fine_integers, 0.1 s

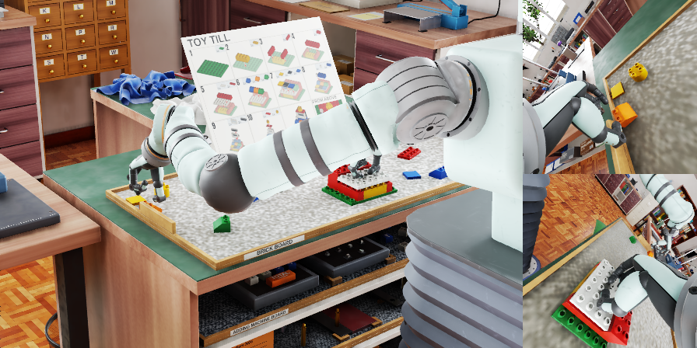R 436 -28 45, -1 0 -100, -2 100 0, 7, tips 15 25 91, 15 51 92, 6 37 54. L 605 390 39, 0 0 -100, -98 -22 0, 24, tips 13 -14 91, 13 -65 92, 5 -36 62. Camera -785 1135 723, 75 -55 -37, -59 -81 1
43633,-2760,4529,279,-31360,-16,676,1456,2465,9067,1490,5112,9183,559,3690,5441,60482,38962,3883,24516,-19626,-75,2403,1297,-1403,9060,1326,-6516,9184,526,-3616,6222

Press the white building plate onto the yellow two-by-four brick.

43670,-2780,4343,270,-31371,-6,0,1473,2807,8949,1563,4731,9011,556,3691,5431,60470,38947,3899,24513,-19627,-72,2390,1292,-1408,9054,1307,-6443,9188,528,-3627,6183
